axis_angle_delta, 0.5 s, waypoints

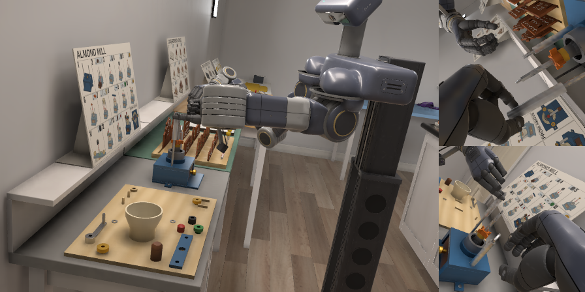R 471 -283 216, 22 48 -85, 31 79 53, 20, tips 15 30 124, 21 64 125, 4 64 125, -12 65 122, -28 67 109. L 509 -63 239, 96 -17 -20, 19 98 6, 4, tips 15 -33 124, 16 -59 126, 6 -45 63, -10 -43 56, -22 -42 51. Base. Camera 272 1210 549, 7 -95 -29, -99 -11 13

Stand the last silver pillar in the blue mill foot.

right position: 0.0 0.0 0.0; gripper: 2.0; thumb: 0.0 0.0 0.0; index: 0.0 0.0 -0.1; middle: 0.0 0.1 -0.1; ring: 0.0 0.0 0.0; little: 0.0 0.1 0.0
left position: 0.0 0.0 -6.6; gripper: 0.0; thumb: 0.1 -1.0 -0.3; index: 0.1 0.9 -0.3; middle: 0.0 0.0 0.0; ring: 0.0 0.0 0.0; little: 0.1 0.0 0.0
base: 0.0 0.0 0.0
